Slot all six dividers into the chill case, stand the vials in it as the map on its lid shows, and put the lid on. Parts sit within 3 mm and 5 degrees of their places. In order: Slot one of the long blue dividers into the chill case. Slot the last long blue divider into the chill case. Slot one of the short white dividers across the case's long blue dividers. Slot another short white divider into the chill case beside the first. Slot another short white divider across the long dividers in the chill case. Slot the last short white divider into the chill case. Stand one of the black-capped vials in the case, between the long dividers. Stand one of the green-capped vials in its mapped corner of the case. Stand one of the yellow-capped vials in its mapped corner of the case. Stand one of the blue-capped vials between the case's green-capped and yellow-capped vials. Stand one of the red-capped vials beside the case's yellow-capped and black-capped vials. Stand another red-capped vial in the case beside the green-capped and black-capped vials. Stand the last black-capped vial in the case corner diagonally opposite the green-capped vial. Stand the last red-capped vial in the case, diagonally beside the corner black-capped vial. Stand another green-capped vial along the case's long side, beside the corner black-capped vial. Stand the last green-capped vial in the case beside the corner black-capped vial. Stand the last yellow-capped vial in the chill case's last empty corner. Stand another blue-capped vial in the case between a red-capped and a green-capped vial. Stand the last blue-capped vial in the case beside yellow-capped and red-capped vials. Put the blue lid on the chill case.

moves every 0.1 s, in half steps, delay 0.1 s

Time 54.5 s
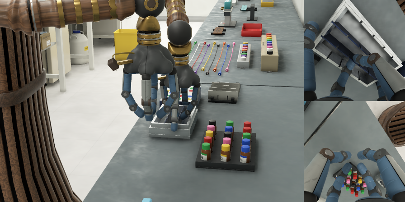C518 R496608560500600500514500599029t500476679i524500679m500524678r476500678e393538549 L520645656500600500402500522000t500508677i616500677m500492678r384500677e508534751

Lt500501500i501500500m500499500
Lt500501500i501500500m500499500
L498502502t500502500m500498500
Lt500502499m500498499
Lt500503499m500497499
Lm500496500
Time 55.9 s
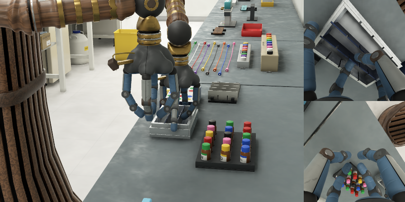C518 R496608560500600500514500599029t500476679i524500679m500524678r476500678e393538549 L520645656501600500402501522006t500513677i617500677m500487677r384500677e508534751

L500496502
L501474504
L501450510500502500500m500497502
L512438531500512500500t500501501i513500493m500501500r487500493e525466533
L525440553500524500500i520500488m500501499r483500490e531454548
L536462574500534502500t500502501i521500487m500501499r479500487e524456559
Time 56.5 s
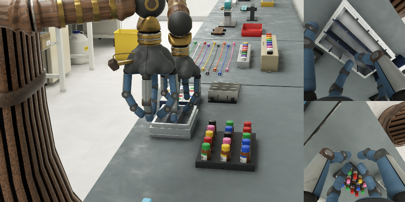C518 R497608560500600500514500599029t500476679i524500679m500524678r476500678e393538549 L522636658501600500403501526011t500514678i619500676m500484680r382500676e511530756

L542488589500540502500i515500489r484500489e517462562
L547498592500542502500i510500492r487500490e513462563
L547498593502542502500e510462559
L547498593502542500500r495500496e508462555
L547498592500542500500i505500496e506460556
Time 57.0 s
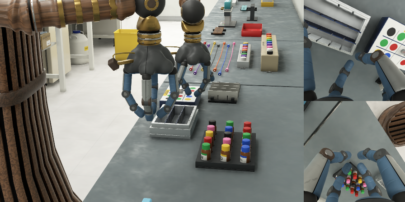C518 R497608561500600500514500599029t500476679i524500679m500524678r476500678e392538549 L534632682500600500420500560011t500515679i641500662m500485679r357500660e515518775

L547498592500540500500i505500496r499500499e505462550
L547498592502540500500e502464546
L547498592502542502500e500466542
L547498591500542502500r497500497e497466541
L545500593500542500500i502500498e497468539
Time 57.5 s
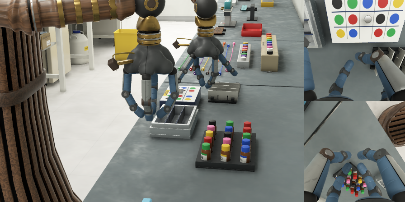C518 R496608560500600500514500599029t500476679i524500679m500524678r476500678e392538549 L548631707500600500450500587011t500515679i644500659m500485679r357500661e516508791

L547498593500542500500e495470537
L547498593500542500500r495500496e494474533
L547498593500540500500e494478529
L544502589500540500500i503500497r497500497e491486525
L542504583500540500500r500500499e493490519
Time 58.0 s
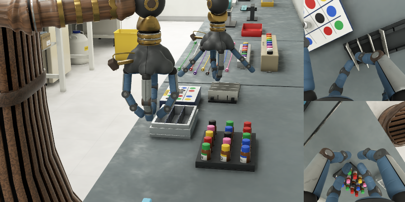C518 R497608560500600500514500599029t500476679i524500679m500524678r476500678e392538549 L561632733500600500489500599011t500515679i644500660m500485679r354500658e514499802

L539508579502536498500
L536514574502532498500
L523526551500524500500r499500500
L512532529500514500500r500500501
L504522512r500500501
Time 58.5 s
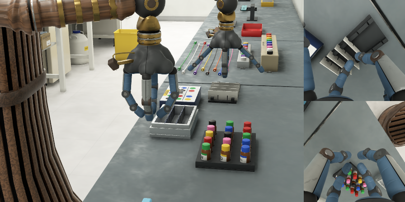C518 R497608561500600500514500599029t500476679i524500679m500524678r476500678e392538548 L572636752499600500521501598011t500515679i644500660m500485679r354500657e511500807

hold
hold
hold
hold
hold
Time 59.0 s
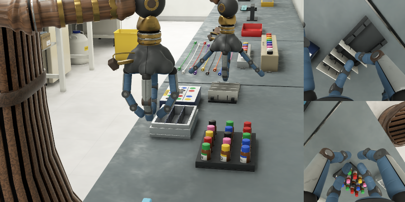C518 R497608560500600500514500599029t500476679i524500679m500524678r476500678e392538548 L573639754500600500523500597011t500515679i644500660m500485679r355500659e511502806

L500514498500502500500
L501528496
L499530496500502498500e505522475
L498526498
L498514500
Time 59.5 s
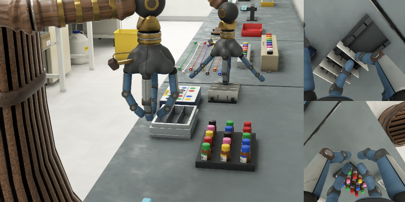C518 R497608560500600500514500599029t500476679i524500679m500524678r476500678e392538549 L573644753500600500525500597011t500515679i644500660m500485679r355500659e511505803

hold
hold
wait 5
L496498501
hold
hold
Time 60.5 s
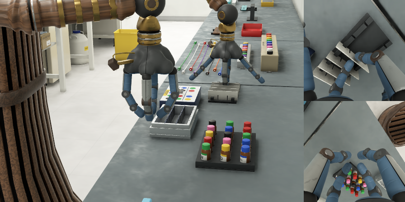C518 R497608560500600500514500599029t500476679i524500679m500524678r476500678e392538549 L573645753500600500525500597011t500515679i644500660m500485679r355500659e511506802

L498500500
Lt500496500i502500498m500504500
L498498500500498500500
Lt500495500m500505500
L498498500500498500500t500495500m500505500
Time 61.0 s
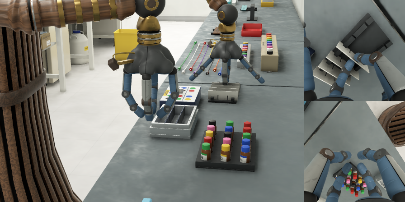C518 R497608560500600500514500599029t500476679i524500679m500524678r476500678e392538549 L573646753500600500524500597005t500512679i643500660m500488679r355500659e511507802

Lt500495500m500505500
Lt500500499m500502499
Lt500492494i501500499m500513491r501500500
Lt500484488i498500502m500524482r504500503
L498484500t500478485i494500505m500531477r507500506
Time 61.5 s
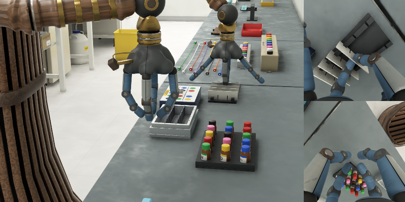C518 R497608561500600500514500599029t500476679i524500679m500524678r476500678e392538549 L573646753500600500523500597000t500509678i642500661m500492678r358500661e511507802

L496458501i492500506m500529478r507500505
L490438487i492500506r506500504
L479428465i493500505r505500504e514450512
L464444442500500500500i493500504r508500505e520460495
L455474423e519484477
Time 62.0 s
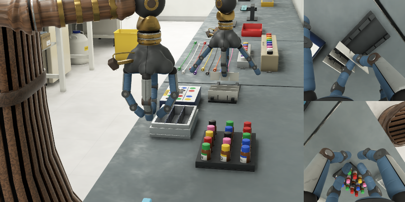C518 R496608561500600500514500599029t500476679i524500679m500524678r476500678e392538549 L570632747501600500523500597000t500508677i632500669m500492677r368500669e512498807

L450496412500500500500i495500503r505500503
L451500410i493500504r504500502
L449500410i493500504r504500502e518514455
L447500410498500498500e518510455
L447498410i497500501r504500502
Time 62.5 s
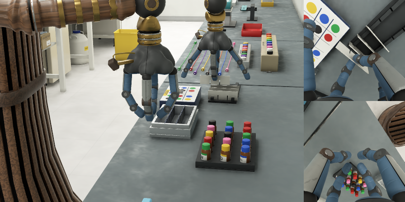C518 R497608560500600500514500599029t500476679i524500679m500524678r476500678e392538548 L557631722501600500523500597000t500508677i622500675m500492677r377500674e517497798

L448498412
L448500414i497500501r504500502
L450500412498498498500i496500501e514520442
L450498412e515518435
L450498412500500498500e511522432
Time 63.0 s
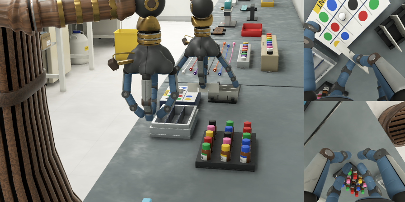C518 R497608560500600500514500599029t500476679i524500679m500524678r476500678e392538549 L543631697503600499522500598000t500508677i616500676m500492677r381500676e521502784

L448500412e508524428
L448500412498500498500e506522428
L450498412
L450498412498500498500
L450498414e497522420
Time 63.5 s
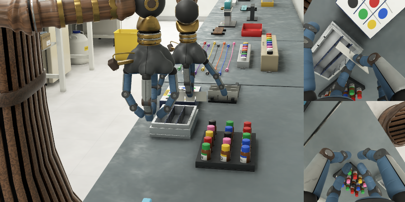C518 R497608560500600500514500599029t500476679i524500679m500524678r476500678e392538548 L529631671504600499522500598000t500508677i615500677m500492677r382500676e523508765

L448500414500500498500e497518416
L450498414e492518414
L450498414498500498500e488518415
L458504431
L475516461
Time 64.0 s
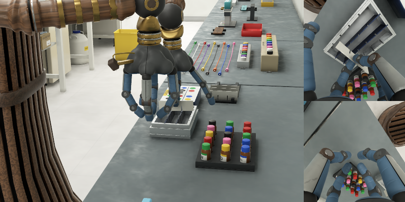C518 R497608560500600500514500599029t500476679i524500679m500524678r476500678e392538549 L515631647505600499522500598000t500508677i615500677m500492677r382500676e521513742

L490516485
L496508499
hold
hold
hold
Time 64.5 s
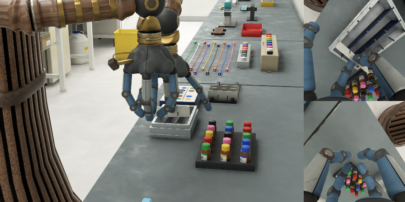C518 R497608561500600500514500599029t500476679i524500679m500524678r476500678e393538549 L513634643506600498522500598000t500508677i615500677m500492677r382500676e519516737

L498504500496498499500
L500512500494496499500
L500512502
L499508504
L494504503
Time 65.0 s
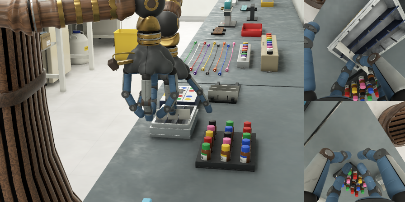C518 R496608560500600500514500599029t500476679i524500679m500524678r476500678e392538549 L514636643506600496520503598000t500508677i615500677m500492677r382500676e518518738

L492502503
L492500503
L494500503
L496502503498500502500
L498504502501500504500
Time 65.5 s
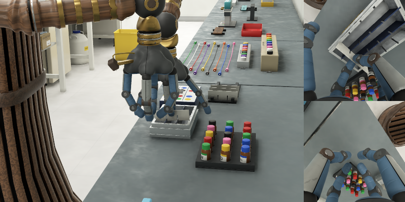C518 R497608560500600500514500599029t500476679i524500679m500524678r476500678e392538549 L513637643506600496520503598000t500508677i615500677m500492677r382500676e518518738

L500508502501500506500
L502512502501500508500
L502516502501500506500
L500520502
L500522502500500502500e494506487
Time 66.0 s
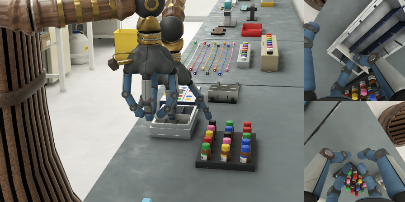C518 R497608560500600500514500599029t500476679i524500679m500524678r476500678e392538549 L514641643501600497520503598000t500508677i615500677m500492677r382500676e517520737

L500520502
L498514502
L498508502
hold
L498500502
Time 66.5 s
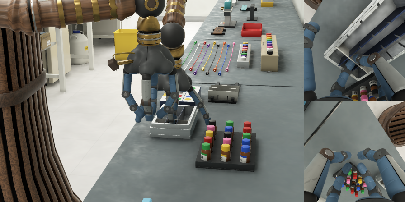C518 R497608560500600500514500599029t500476679i524500679m500524678r476500678e393538549 L514645643500600497520503598000t500508677i615500677m500492677r382500676e515522735

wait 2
Lt500489493m500515490
L498502502t500499500m500501500
Lt500501500m500499500
Lt500502500m500499500
Lt500502499m500498499
Lt500503499i502500499m500497499r498500499
Lt500503500m500496500
hold
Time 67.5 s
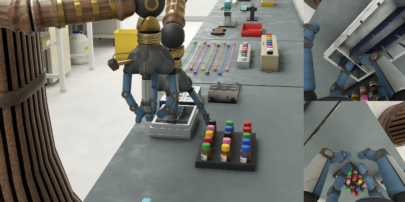C518 R497608560500600500514500599029t500476679i524500679m500524678r476500678e393538548 L514646643500600497520503598002t500512677i616500676m500490677r382500676e515522735

Lt500500501m500496501
Lm500496501
Lt500499500
Lm500496502
hold
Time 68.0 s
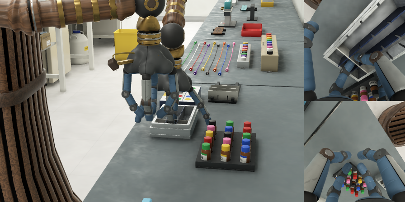C518 R496608560500600500514500599029t500476679i524500679m500524678r476500678e393538549 L514645643500600497520503598005t500513678i617500676m500488676r380500676e515522736

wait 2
Lm500496503
L498486502
L499458504
L509440519t500501500i509500496m500499500r492500496
L522438543t500502500i518500490m500501499r484500490e526460545
L536454570t500503501i517500490r481500487e525462561
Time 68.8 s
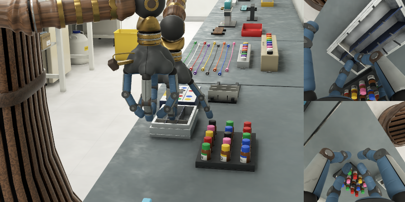C518 R497608560500600500514500599029t500476679i524500679m500524678r476500678e393538548 L514638644500600497520503598009t500513678i619500675m500484679r378500675e518519739

L546478587502502500500i515500490r484500488e516474571
L551496594i511500492r489500491e508482574
L551500594i509500494r493500494e506482572
L549498592i507500495e502484570
L549498594e499482567
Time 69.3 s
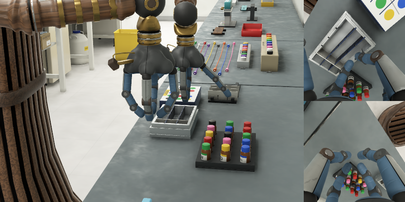C518 R497608561500600500514500599029t500476679i524500679m500524678r476500678e392538549 L527632667501600497521503598011t500515679i642500661m500485679r357500659e522511760

L551498594502502500500e498478563
L549500594r499500499e496482559
L551498594i501500499e494482557
L551498594i501500499
L551498594502500500500
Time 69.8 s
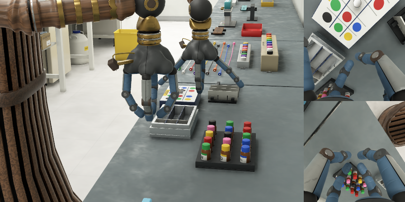C518 R496608560500600500514500599029t500476679i524500679m500524678r476500678e392538548 L542632693500600498522502598011t500515679i645500658m500485679r354500658e521505780

L549498592e490482546
L549498592502502500500e492482542
L549498594i502500498e489486540
L551500592e487490538
L549502590e486496532
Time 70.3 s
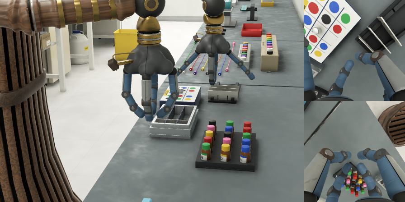C518 R496608560500600500514500599029t500476679i524500679m500524678r476500678e392538549 L557632718500600499523501597011t500515679i644500659m500485679r354500657e517500795

L546508585502500500500e487502524
L543512579e490504515
L533520564
L522530543
L509528521
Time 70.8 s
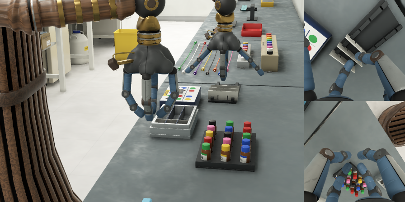C518 R497608561500600500514500599029t500476679i524500679m500524678r476500678e392538548 L569635741500600500523500597011t500515679i644500659m500485679r354500657e514500802

L501512506
hold
hold
hold
L498514500500502500500
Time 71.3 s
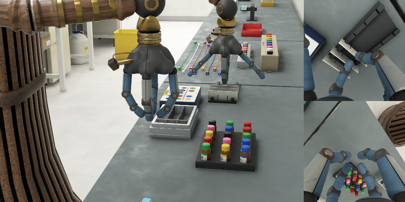C518 R497608560500600500514500599029t500476679i524500679m500524678r476500678e392538548 L571639743500600500523500597011t500515679i644500659m500485679r354500657e513503802

L498528502500504500500
L498530500
L498524502
L496514501
hold
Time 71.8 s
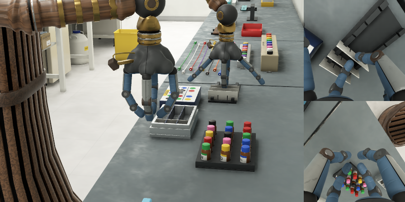C518 R497608560500600500514500599029t500476679i524500679m500524678r476500678e392538548 L571645743500600500525500597011t500515679i644500659m500485679r354500657e512508799

L498498502
hold
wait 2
Lt500495500i502500498m500504500
L498498502500498500500
Lt500495500m500505500
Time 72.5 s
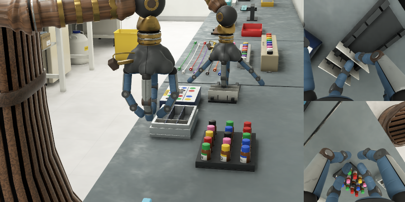C518 R497608560500600500514500599029t500476679i524500679m500524678r476500678e392538548 L571646743500600500525500597010t500515679i644500660m500485679r354500657e512508799

Lt500495500m500505500
Lt500495500m500505500
L498498500t500499500
Lt500492494i501500499m500513491r503500503
L498496500t500483488i498500502m500525482r505500505
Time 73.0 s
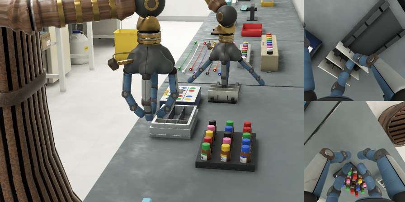C518 R497608560500600500514500599029t500476679i524500679m500524678r476500678e392538548 L571645743500600500524500597000t500509680i643500660m500490680r354500657e512508799

L496470501t500477483i494500505m500531475r508500506e510478503
L493442495i492500506r508500506
L482432474t500478485i491500506r508500506
L467438452i494500504r508500505
L454460430500500498500i498500501r508500505e516478486
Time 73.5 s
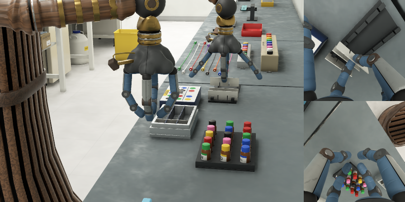C518 R497608561500600500514500599029t500476679i524500679m500524678r476500678e392538549 L569635740500600500524500597000t500508678i632500669m500492678r364500665e513501802

L446486415500498498500i502500499r508500505e519498465
L443498409i503500498r508500505e518512455
L443500409r508500505e516516453
L443500409498500498500r509500504e516518451
L443498409r509500504e515520447
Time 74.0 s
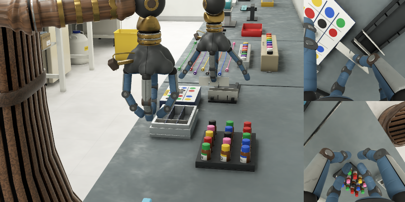C518 R497608560500600500514500599029t500476679i524500679m500524678r476500678e392538549 L555630717502600500523499597000t500508678i626500673m500492678r376500673e518499795

L441498411e514522442
L441500411500498498500e512522440
L443500411e509524436
L441500411498500498500e509524432
L443498411
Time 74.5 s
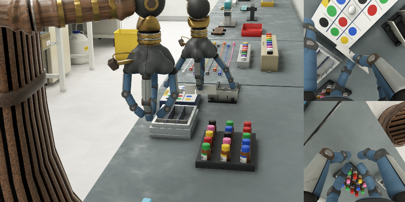C518 R496608560500600500514500599029t500476679i524500679m500524678r476500678e392538549 L539630691503600500522499598000t500508678i626500673m500492678r384500676e521505779

L443498411500500498500
L442500413500500498500
L442500413498500498500e499522421
L444498413498498498500e497518418
L448500416497498496500e491522420
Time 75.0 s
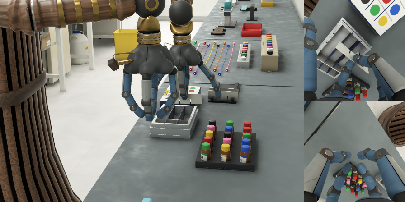C518 R497608560500600500514500599029t500476679i524500679m500524678r476500678e392538548 L524631666505600499522500598000t500508678i626500673m500492678r384500677e522511759

L462512443e490522441
L480518472
L491512491
hold
hold
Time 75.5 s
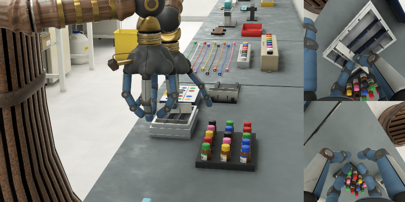C518 R497608560500600500514500599029t500476679i524500679m500524678r476500678e393538548 L515634651506600499521500598000t500508678i626500673m500492678r384500677e520516745

hold
hold
hold
L501506504496500501500
L501512504494500501500
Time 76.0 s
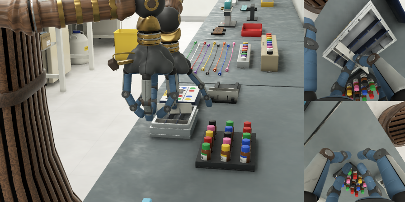C518 R496608560500600500514500599029t500476679i524500679m500524678r476500678e392538548 L515634651506600498521500598000t500508678i626500673m500492678r384500677e520516745

L499512504
L497508505498500500500
L492504503
L490502503
L490502503
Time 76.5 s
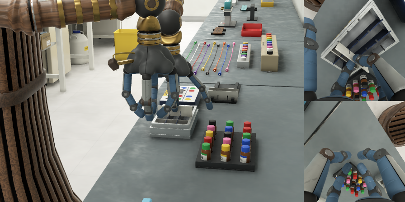C518 R497608560500600500514500599029t500476679i524500679m500524678r476500678e393538548 L516636652506600496521503598000t500508678i626500673m500492678r384500677e519518748

L492500503
L496502503500500502500
L498506502501500504500
L500510502501500506500
L502510500501500508500
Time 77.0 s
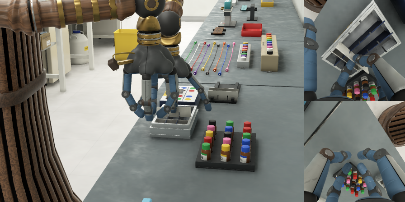C518 R497608560500600500514500599029t500476679i524500679m500524678r476500678e393538548 L515637652504600496521503598000t500508678i626500673m500492678r384500677e519519747

L502516500
L500520502500500502500
L500522502500500502500
L500520502
L498514502
